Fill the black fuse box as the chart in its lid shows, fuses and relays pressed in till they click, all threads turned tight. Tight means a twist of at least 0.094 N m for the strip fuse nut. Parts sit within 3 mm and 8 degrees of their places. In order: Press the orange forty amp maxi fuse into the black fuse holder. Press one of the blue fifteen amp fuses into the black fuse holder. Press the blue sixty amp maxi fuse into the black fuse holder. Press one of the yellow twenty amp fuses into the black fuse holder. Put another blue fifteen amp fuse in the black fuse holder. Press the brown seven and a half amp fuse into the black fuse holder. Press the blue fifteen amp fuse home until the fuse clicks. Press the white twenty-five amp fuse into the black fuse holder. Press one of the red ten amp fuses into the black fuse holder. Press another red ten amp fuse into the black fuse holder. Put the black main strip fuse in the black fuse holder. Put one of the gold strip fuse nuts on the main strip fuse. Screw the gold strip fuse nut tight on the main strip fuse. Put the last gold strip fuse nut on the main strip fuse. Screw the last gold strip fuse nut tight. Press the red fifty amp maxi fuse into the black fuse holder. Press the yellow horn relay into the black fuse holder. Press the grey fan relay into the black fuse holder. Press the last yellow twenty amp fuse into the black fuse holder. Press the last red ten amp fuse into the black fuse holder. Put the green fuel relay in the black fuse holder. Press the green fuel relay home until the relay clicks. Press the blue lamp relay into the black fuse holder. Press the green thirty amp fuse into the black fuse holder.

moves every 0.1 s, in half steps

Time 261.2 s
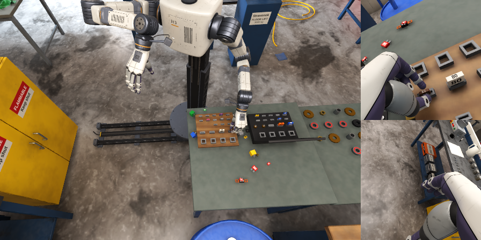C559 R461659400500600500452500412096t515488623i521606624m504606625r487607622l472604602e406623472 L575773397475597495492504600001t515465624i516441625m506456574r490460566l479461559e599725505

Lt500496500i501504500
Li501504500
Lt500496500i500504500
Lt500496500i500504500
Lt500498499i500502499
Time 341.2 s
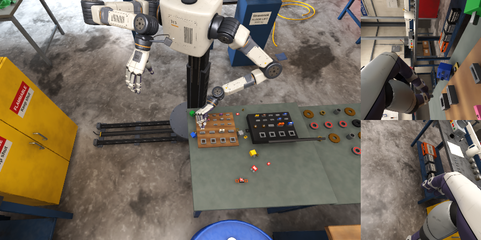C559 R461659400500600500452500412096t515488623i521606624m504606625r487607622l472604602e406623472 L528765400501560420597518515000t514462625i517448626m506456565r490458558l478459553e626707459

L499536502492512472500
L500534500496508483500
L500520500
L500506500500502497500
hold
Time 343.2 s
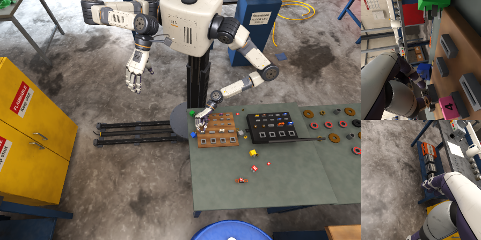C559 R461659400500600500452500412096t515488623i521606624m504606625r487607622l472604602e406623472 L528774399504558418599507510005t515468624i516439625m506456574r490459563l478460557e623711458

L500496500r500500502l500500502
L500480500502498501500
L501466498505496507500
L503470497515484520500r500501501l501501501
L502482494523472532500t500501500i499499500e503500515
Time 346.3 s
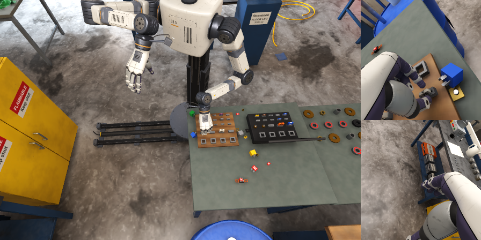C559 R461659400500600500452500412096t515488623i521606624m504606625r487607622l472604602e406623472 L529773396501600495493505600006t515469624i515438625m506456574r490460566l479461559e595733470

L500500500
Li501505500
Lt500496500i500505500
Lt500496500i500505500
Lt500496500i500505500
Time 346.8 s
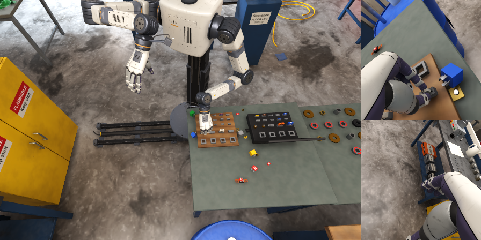C559 R461659400500600500452500412096t515488623i521606624m504606625r487607622l472604602e406623472 L529773396501600495493505600000t515463625i516444626m506456574r490460566l479461559e595733470

Lt500498499i500503499
Lt501493497i502508496m500500498r500500499l500500499
Lt501489495i502512494m500500497r500500497l500500497
Lt501487495i502512494m500500497l501500497
L500498500t501487496m500500497r500500497
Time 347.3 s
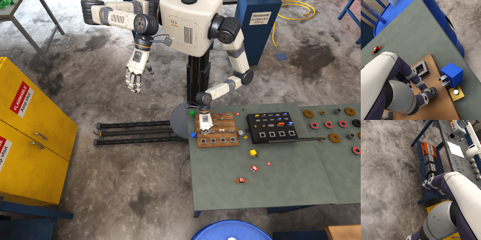C559 R461659400500600500452500412096t515488623i521606624m504606625r487607622l472604602e406623472 L529773396502600495493505600000t515461624i516446625m506456572r490460563l479461557e595733470

L500492500m500500497r500500497l501499498
L500484500m500500497l500500498
L500474500m500500497r500500497l500500498
L500470500m500500497l500500498
L500480500m500500497r500499497l500499498
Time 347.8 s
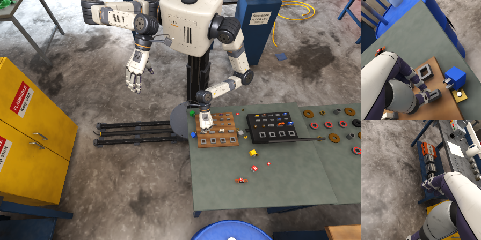C559 R461659400500600500452500412096t515488623i521606624m504606625r487607622l472604602e406623472 L529769396501600495493505600000t515461624i516446625m507456567r490460560l479460554e595733469

hold
Lm500500497r500499498l500499498
hold
hold
L496500499500502500500t502488496m500499499r499499499l500499499 B500500502
L492500501 B500500504
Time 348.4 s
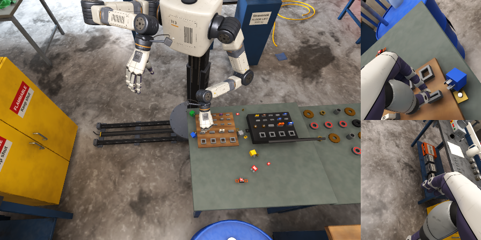C559 R461659400500600500453500412096t515488623i521606624m504606625r487607622l472604602e406623472 L529768396501600495493505600000t515461624i516446625m507455563r490458557l478458551e595733469

L487500500500504500500e496500489 B500500507
L483500499500504500500 B500500510
L478500498500506500500 B500500513
L474500500500506500500 B500500515
L470500498500508500500 B500500517
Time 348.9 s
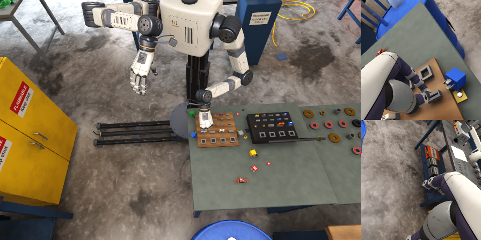C559 R467659398500600500457500410096t515488623i521606624m504606625r487607622l472604602e408623467 L529768396502600495494505600000t515461624i516446625m507455563r490458556l478458551e595734470

L469500497500508500500 B501500519
L466500497500508500500 B501499521
L463502498500508500500 B500499522
L462500499500510500500 B500500523
L460500501500510500500 B500500523
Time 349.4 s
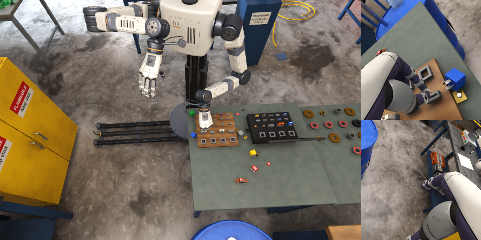C559 R476659394500600500464500407096t515488623i521606624m504606625r487607622l472604602e412623459 L528768396502600495494505600000t515461624i516446625m507455563r490458556l478458551e592736472

L463500498500508500500 B500500523
L463500498500508500500 B500500523
L463500498499510502500 B500500522
L464500499499510502500e486502483 B500499521
L467500499500508500500 B500499519
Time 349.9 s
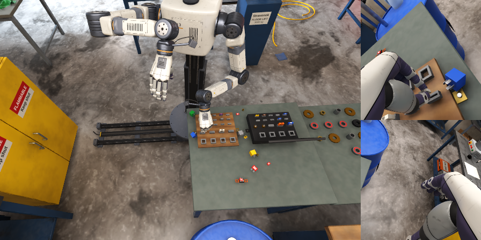C559 R486659391500600500472500404096t515488623i521606624m504606625r487607622l472604602e417623450 L529768396502600495494505600000t515461624i516446625m507455563r490458556l478458551e590737474

L472500500500506500500 B500500517
L476500498500506500500 B500500515
L481498497 B500500513
L484500500500504500500 B500500510
L489500501 B500500507
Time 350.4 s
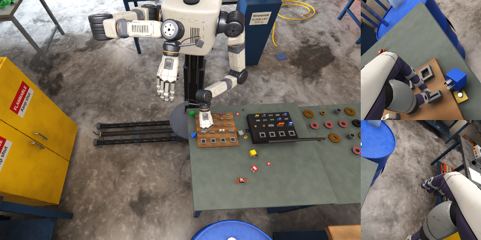C559 R492659389500600500476500403096t515488623i521606624m504606625r487607622l472604602e421623445 L529768396502600495494505600000t515461624i516446625m507455563r490458556l478458551e589738476

L493500499
hold
hold
hold
hold
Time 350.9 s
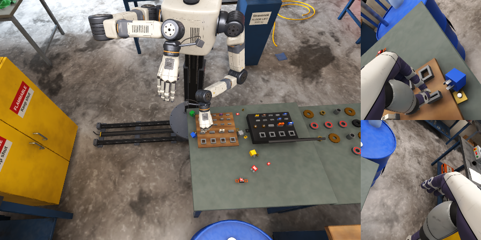C559 R493659389500600500477500403096t515488623i521606624m504606625r487607622l472604602e421623444 L529768396502600495493505600000t515461624i516446625m507455563r490458556l478458551e589738476

L500484500
L503466500
L514450502
L531444503
L557460506
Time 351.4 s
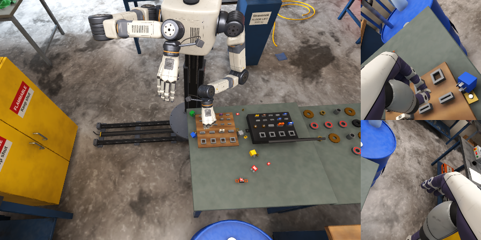C559 R492659389500600500477500403096t515488623i521606624m504606625r487607622l472604602e421623444 L533757396502600495493506600000t515461624i516446625m507455563r490458556l478458551e590737474

L579484508
L590496510e582474529
L592498509
L589498509
L589498509
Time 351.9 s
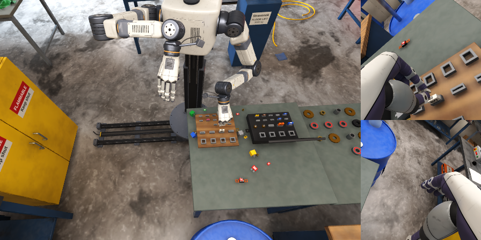C559 R493659389500600500477500403096t515488623i521606624m504606625r487607622l472604602e421623444 L557756399502600495493505600000t515461624i516446625m507455563r490458556l478458551e610730482

L589498509
L589498509
L588498510500502500500
L589498509
L589498509
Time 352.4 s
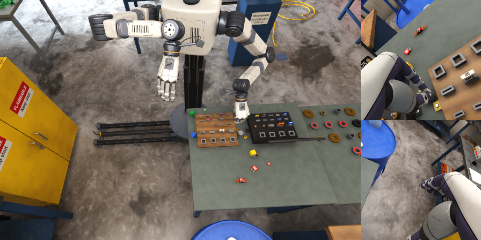C559 R493659389500600500477500403096t515488623i521606624m504606625r487607622l472604602e421623444 L581755402501600495494505600000t515461624i516446625m507455563r490458556l478458551e628716494

L587498508e555436538
L587498508
L589496509
L588498510
L589498509
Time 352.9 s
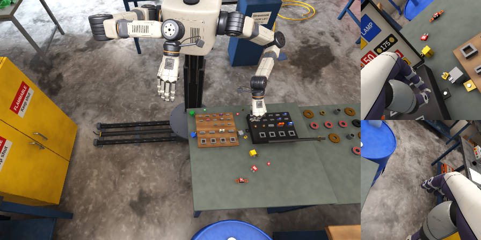C559 R493659389500600500477500403096t515488623i521606624m504606625r487607622l472604602e421623444 L604754405501600495494505600000t515461624i516446625m507455563r490458556l478458551e640700504

L589498509500500500500
L589498509e510462535
L589498509e492490538
L589498509e478516539
L589498509500500500500e473528532
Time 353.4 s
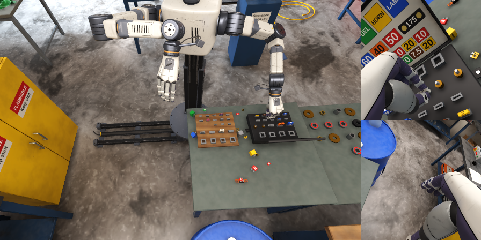C559 R493659389500600500477500403096t515488623i521606624m504606625r487607622l472604602e421623444 L628754407501600495494505600000t515461624i516446625m507455563r490458556l478458551e640694514

L589498509e472534521
L588498510e481522513
L588498510e489516504
L589498509t503488496i502512496r500499499e495510496
L585502508e502502491
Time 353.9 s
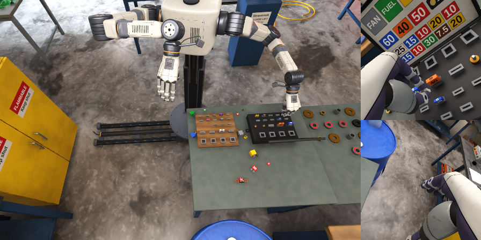C559 R493659389500600500477500403096t515488623i521606624m504606625r487607622l472604602e421623444 L652753410500600495494505600000t515461624i516446626m507455563r490458556l478458551e636699517

L567520507500502500500e506500487
L549542504
L527548502
L507540501
L499524502
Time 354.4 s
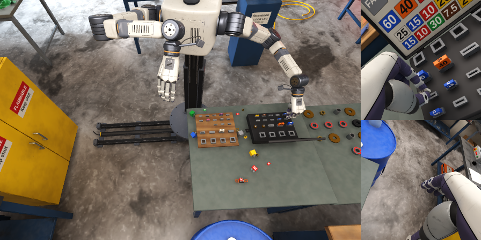C559 R493659389500600500477500403096t515488623i521606624m504606625r487607622l472604602e421623444 L661763411500600495495505600000t516461624i516446626m507455563r490457556l478458551e636701514

hold
L500500500
hold
hold
hold
L500506500500504500500
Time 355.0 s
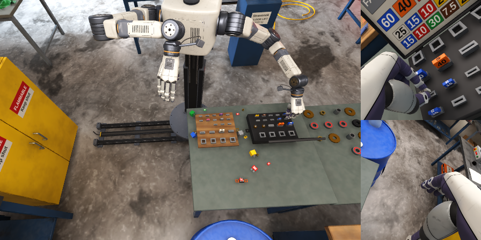C559 R493659389500600500477500403096t515488623i521606624m504606625r487607622l472604602e421623444 L661763411500600495496505600000t516461624i516446626m507455563r490457556l478458551e635702514

L500512500499510502500
L502516501
L502516501
L500512503
L500508503503500500500
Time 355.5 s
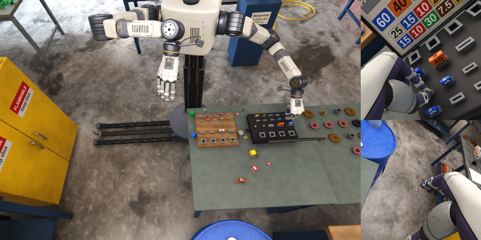C559 R492659389500600500477500403096t515488623i521606624m504606625r487607622l472604602e421623444 L661766411500600494500506600000t516461624i516445626m507455563r490457556l478458551e635702513

hold
hold
L505510504t501487495i503516494
L509510505t501485495i503517493
Lt501485494
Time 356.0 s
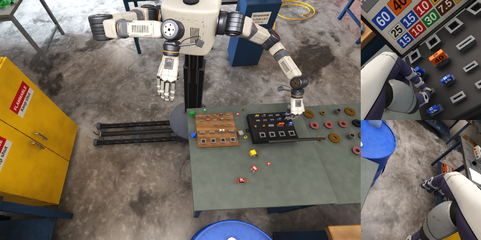C559 R492659389500600500477500403096t515488623i521606624m504606625r487607622l472604602e421623444 L662766411500600495500505600000t516460624i516445626m507455563r490457556l478458551e636702512

L505510504i503518492
L497510503
L492510504
hold
hold
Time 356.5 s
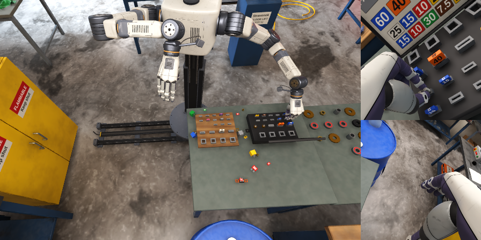C559 R493659389500600500477500403096t515488623i521606624m504606625r487607622l472604602e421623444 L661766411500600495500505600000t515460623i516445626m507455563r490457556l478458551e635702513

hold
L499502502
L500498500500500500500t501490496i502513495
L501498498t501497499i501504499
L500498500t500501500i500499500
Lt500502500i500497500
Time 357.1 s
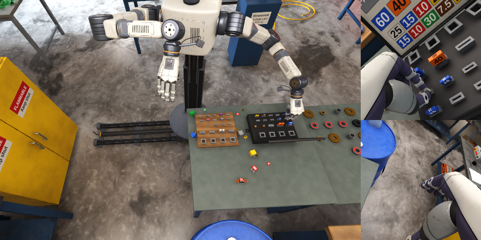C559 R493659389500600500477500403096t515488623i521606624m504606625r487607622l472604602e421623444 L661766411500600495500505600000t516462624i516445626m507455563r490457556l478458551e635702513

Lt499504500i499495500
Lt500507500i499493499m500502503r500501504l500502504
Lt500505501m500501504r500501503l500501503
Li500497500m500501508r500502507l501502506
L500496500m500500505r500501504l501500503
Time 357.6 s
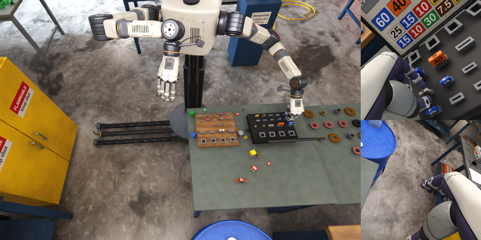C559 R493659389500600500477500403096t515488623i521606624m504606625r487607622l472604602e421623444 L661766411500600495500505600006t515468625i515437625m507456567r490459560l478460554e635702513

L500484500500496500500l500500503
L500472500500488500500m499500502r500500502l500500502
L500476500500470503500r500501503
L500488500502450504500t500494500i500505500m500500504r500500503l501501502
L500494500503438503500r500500502
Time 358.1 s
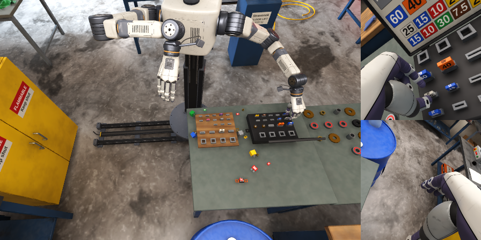C559 R493659389500600500477500403096t515488623i521606624m504606625r487607622l472604602e421623444 L661761411499600495478504598005t515467625i516438626m506457572r490460565l478460558e634703515

L498494499502434501500i500506500
L498494499502432501500t500496499i501504499
L500496500503434503500t500491497i501508497m500500498r500500498l500500499
L500496500503432503500t499500500i500501500m499500500r500500501l500500501
L501496498504432501500r500500501l500500501
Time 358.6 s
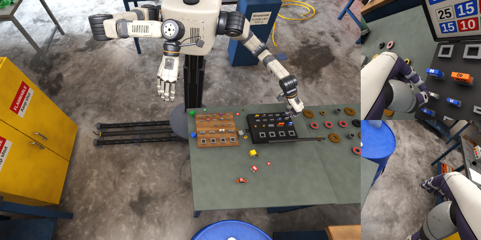C559 R493659389500600500477500403096t515488623i521606624m504606625r487607622l472604602e421623444 L661760412500600497426502567000t515459624i516446624m506457573r490460565l478461559e621719510

L501496498504434501500t500503501m500500501r500500501
L500496500503434500500
L500496500503434500500
L498496499504438501500
L498502499504452501500
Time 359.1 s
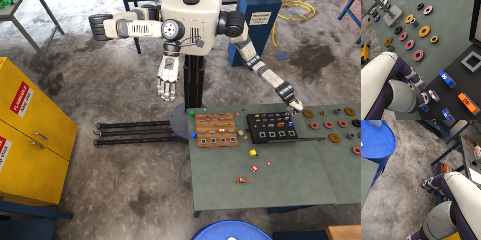C559 R493659389500600500477500403096t515488623i521606624m504606625r487607622l472604602e421623444 L661758412500600499401500513000t515462625i516444626m506457574r490460566l478461560e613729494

L498508499503466500500
L502508501
hold
L502500501500500500500
L500500500
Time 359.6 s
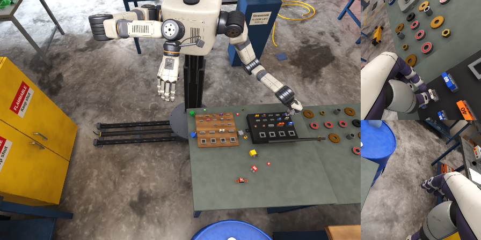C559 R493659389500600500477500403096t515488623i521606624m504606625r487607622l472604602e421623444 L661759412500600500400500497000t515462625i516444626m506457574r490460566l478461560e611730489

L498504499
L498516499502500501500
L501526498
L502530501503498503500
L499530502503500503500
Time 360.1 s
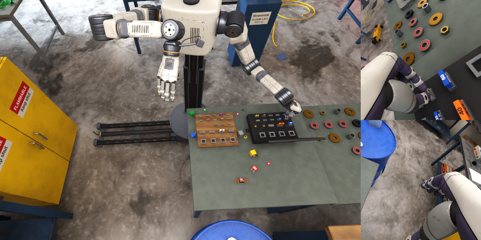C559 R493659389500600500477500403096t515488623i521606624m504606625r487607622l472604602e421623444 L661763411500600501400500497000t515462624i516445625m506457574r490460566l478461560e610730488

L496534505505500504500e500500503
L496538505505500504500
L496538505
Li500499501
L496538505505500507500i500498501
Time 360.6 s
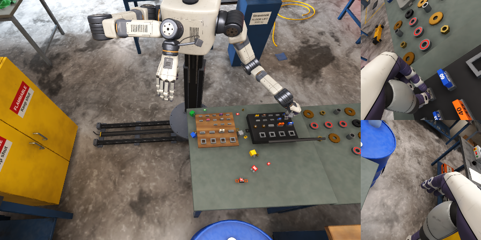C559 R492659390500600500477500403096t515488623i521606624m504606625r487607622l472604602e421623444 L661764412500600501400500497000t515462624i516445625m506457574r490460566l478461560e611730488

hold
hold
L496518502500500503500t499500500
L498500499497500500500i499497501
L501480498t499501500
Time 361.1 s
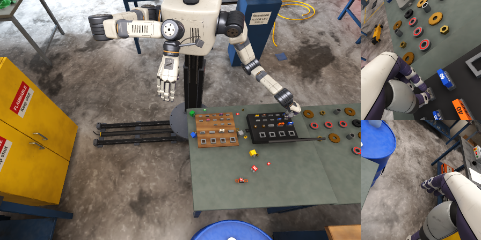C559 R493659389500600500477500403096t515488623i521606624m504606625r487607622l472604602e421623444 L661764411500600500400500497000t515462624i516444626m506457574r490460566l478461560e610730489

L500464500
L497468500i500500499
Li500501499
hold
hold
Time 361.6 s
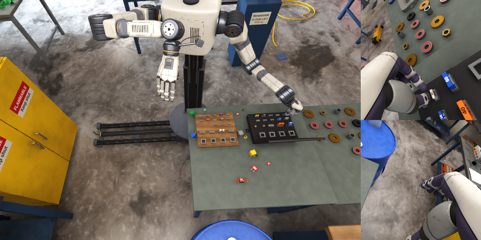C559 R492659389500600500477500403096t515488623i521606624m504606625r487607622l472604602e421623444 L661759411499600500400499497000t515463624i516444625m506457574r490460566l478461560e611730488

hold
hold
L502500501
hold
L501500498
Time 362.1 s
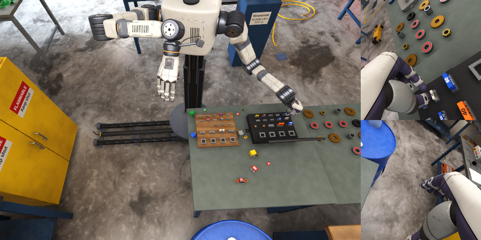C559 R493659389500600500477500403096t515488623i521606624m504606625r487607622l472604602e421623444 L661759411499600500400499497000t515463624i516444625m506457574r490460566l478461560e611730488

hold
hold
hold
L499488502503512500500t501503500i500497500
L494476501504526501500
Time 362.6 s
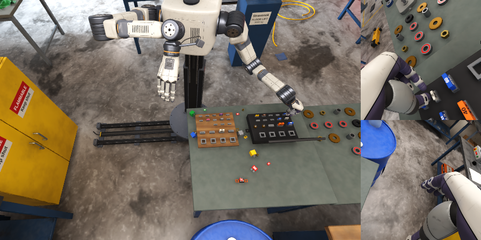C559 R493659389500600500477500403096t515488623i521606624m504606625r487607622l472604602e421623444 L661757411500600502400500503000t515464624i516443625m506457574r490460566l478461560e612729488

L485470503507542501500e527480533
L471474504510556503500t500501500e531476544
L452484507512564505500e526478547
L438494508512566507500e519480549
L434498510511564509500e517478545
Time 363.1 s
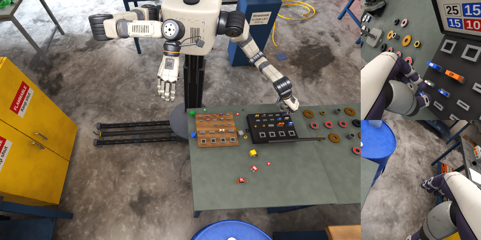C559 R493659389500600500477500403096t515488623i521606624m504606625r487607622l472604602e421623444 L649752413499599512416493554001t515465624i516441625m506457574r490460566l478461560e618724500

L434500510512564510500
L434502510511564512500
L433502509511564515500
L434500510513562516500
L434500510512562517500
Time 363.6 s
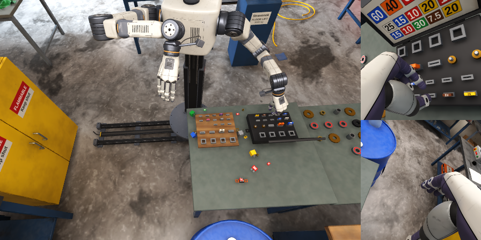C559 R493659389500600500477500403096t515488623i521606624m504606625r487607622l472604602e421623444 L631752416498597524462477589001t515465624i516441625m506457574r490460566l478461560e624717507

L433500509510562519500
L433500509512562520500
L434502510512562520500
L435502509512562523500
L435502509511560525500
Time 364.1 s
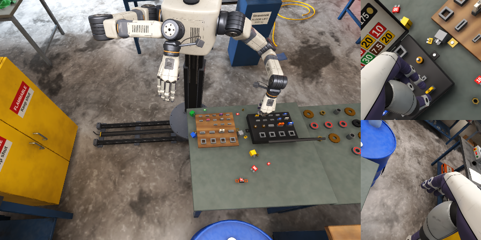C559 R493659389500600500477500403096t515488623i521606624m504606625r487607622l472604602e421623444 L613752419498594535522466592001t515465624i516441625m506457574r490460566l478461560e631711505

L434500507512560526500
L433502509511560527500
L434502510511560530500
L441508508511556530500
L449516505511556530500
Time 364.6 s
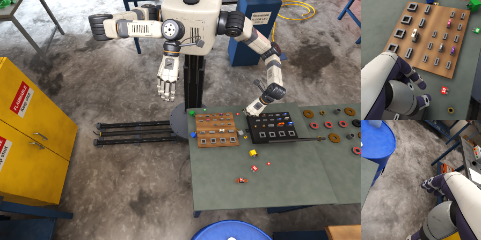C559 R493659389500600500477500403096t515488623i521606624m504606625r487607622l472604602e421623444 L596754422496589546574472561001t515465624i516441625m506457574r490460566l478461560e635709493

L463530503510556532500
L477544502512556533500
L489556501510556535500
L497562497509552533500
L498558499507538526500
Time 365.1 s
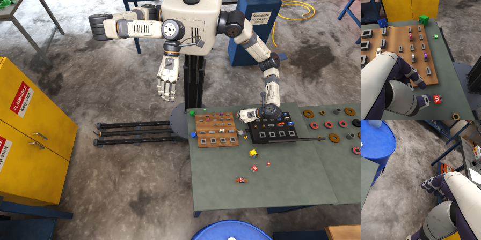C559 R493659389500600500477500403096t515488623i521606624m504606625r487607622l472604602e421623444 L592767422496583556599495515001t515465624i516441625m506457574r490460566l478461560e631713476

L498548499504524517500
L500528500
hold
L502500501500500500500
hold
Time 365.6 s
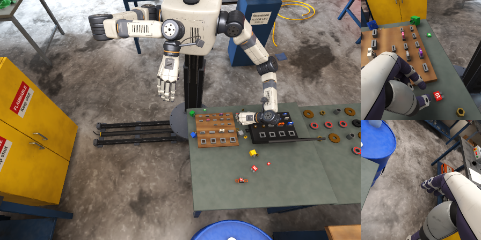C559 R493659389500600500477500403096t515488623i521606624m504606625r487607622l472604602e421623444 L592772422495582557600500508001t515465624i516441625m506457574r490460566l478461560e627716471

L500500500
L499502502
L498508512
L498516524500498500500
L497524531499496502500
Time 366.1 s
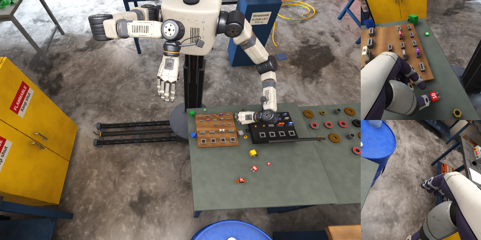C559 R493659389500600500477500403096t515488623i521606624m504606625r487607622l472604602e421623444 L591774425495582557600500509001t515465624i516441625m506457574r490460566l478461560e627716473

L497530531
L499530520500498500500
L499524507
L500514500
hold
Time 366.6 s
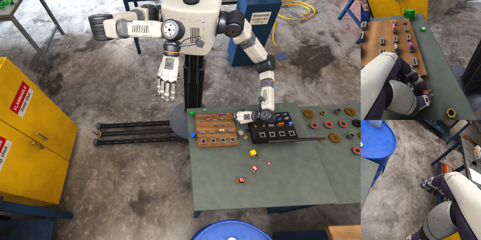C559 R493659389500600500477500403096t515488623i521606624m504606625r487607622l472604602e421623444 L591780429494582557599500510001t516465624i516441625m506457574r490460566l478461560e626718477

hold
Lt499495500i500504500
hold
Lt499495500i500504500
Lt499495500
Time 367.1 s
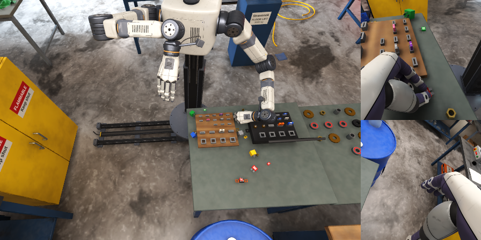C559 R493659389500600500477500403096t515488623i521606624m504606625r487607622l472604602e421623444 L591779429494582557599500510000t516461625i516444626m506457574r490460566l478461560e626718477

Lt499498499
Lt499493497i501507497m500500498r500500498l501500498
Lt500488495i502512495m500500497r500500497l501500497
Lt500486494i502514494m500500497r500500497
L500500500t500486495m500500497r500500497l501500497
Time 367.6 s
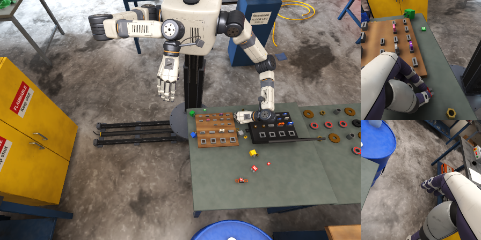C559 R493659389500600500477500403096t515488623i521606624m504606625r487607622l472604602e421623444 L591779429494582557599500510000t516461624i516444625m506456571r490460563l479461557e626718477

L500492500m500500497r500500497
L500482500t500488496i502512496m500500497r500500497l501500498
L500470500t500492498i501507498m500500497r500500497l500500498
L502464501t501494498i501506498m500500497l500500498
L500474500m500500497r500499498l500499498
